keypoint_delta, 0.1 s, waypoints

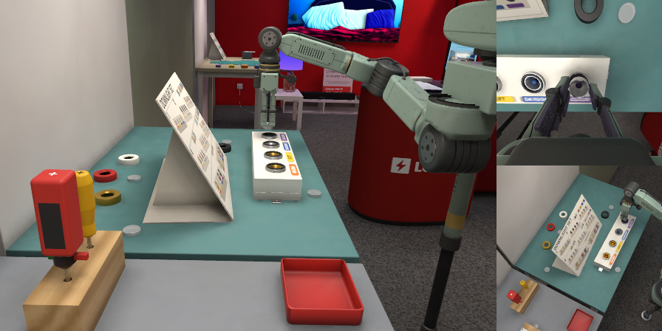R 69 298 1266, 0 100 0, -1 0 100, 34. Base. Camera 413, 1 34 94, 100 -3 0

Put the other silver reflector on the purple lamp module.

R499500498498499505498500494 B500500500
